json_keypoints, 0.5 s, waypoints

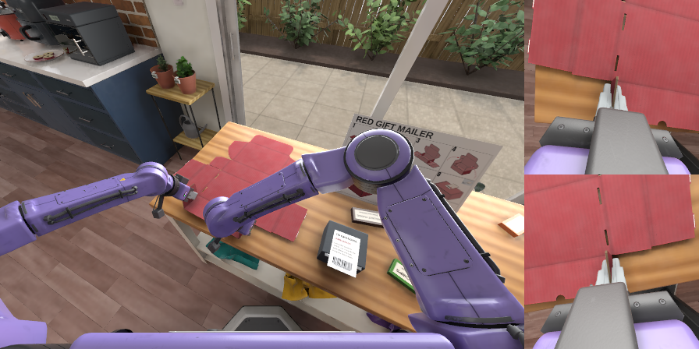R 418 53 43, 36 -20 -91, -47 -88 0, 6. L 532 264 43, 37 -20 -91, -47 -88 0, 6. Base. Head 0 50. Camera 127 1 645, 64 0 -77, 0 -100 0
{"right": {"points": [374.7, 76.7, 151.8, 424.4, 64.5, 42.5, 412.0, 41.3, 42.6]}, "left": {"points": [488.1, 287.3, 151.8, 525.7, 252.3, 42.5, 538.1, 275.5, 42.5]}, "base": [0.0, 0.0, 0.000], "head": [0.001, 0.874]}

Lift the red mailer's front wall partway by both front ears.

{"right": {"points": [443.0, -9.3, 169.7, 435.3, 2.1, 50.0, 430.5, -17.3, 50.2]}, "left": {"points": [499.6, 221.0, 169.6, 488.2, 214.4, 49.9, 493.1, 233.8, 50.0]}, "head": [0.003, 0.873]}
